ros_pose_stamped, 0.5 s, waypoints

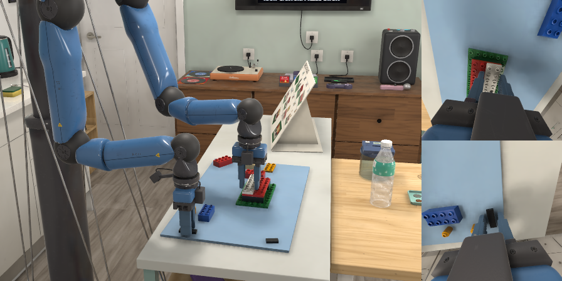R 389 -221 23, 0 0 -100, 6 -100 0, 28. L 508 11 59, 0 0 -100, -100 -1 0, 34. Base. Camera 783 -1384 700, -25 91 -33, 96 26 -2
right_pose: {position: {x: 0.3895, y: -0.2207, z: 0.0233}, orientation: {x: 1.000, y: 0.031, z: 0.000, w: 0.000}}
right_gripper: {position: 0.0278}
left_pose: {position: {x: 0.5083, y: 0.0110, z: 0.0589}, orientation: {x: -0.710, y: 0.705, z: -0.002, w: 0.001}}
left_gripper: {position: 0.0337}
base: {forward: 0.0000, left: 0.0000, turn_left: 0.000}

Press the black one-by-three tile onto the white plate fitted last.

right_pose: {position: {x: 0.3906, y: -0.2189, z: 0.0326}, orientation: {x: 0.999, y: 0.036, z: 0.001, w: 0.000}}
right_gripper: {position: 0.0068}
left_pose: {position: {x: 0.5079, y: 0.0123, z: 0.0657}, orientation: {x: -0.710, y: 0.704, z: -0.002, w: 0.001}}
base: {forward: 0.0001, left: 0.0000, turn_left: 0.000}
